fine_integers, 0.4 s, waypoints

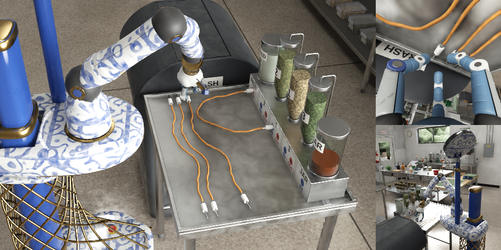R 388 289 61, -4 42 -91, -100 -9 0, 36, tips 0 -26 147, 23 13 147, -23 13 147. Base. Camera 310 -1308 1205, 4 77 -63, 100 -4 2
38845,28855,6125,-20717,19013,4563,3615,0,-2565,14682,2297,1321,14676,-2252,1314,14655,0,0,0

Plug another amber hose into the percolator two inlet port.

38815,29067,5041,-20797,18955,4703,3589,0,-2486,14672,2303,1312,14622,-2265,1313,14650,0,3,0
